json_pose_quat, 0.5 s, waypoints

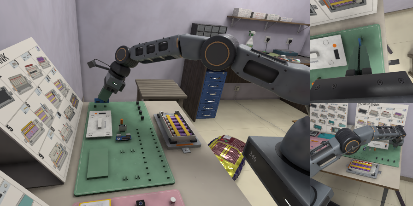R 681 -331 854, 48 7 -87, 16 -99 0, 1. Base. Camera 555 385 1192, -10 -89 -44, -99 7 9
{"arm": {"position": [0.681, -0.331, 0.854], "rotation": [0.019, -0.965, -0.076, -0.250], "gripper": 0.001}, "base": [0.000, 0.000, 0.000]}

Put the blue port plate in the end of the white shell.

{"arm": {"position": [0.531, -0.299, 0.892], "rotation": [0.019, -0.965, -0.075, -0.251], "gripper": 0.000}}
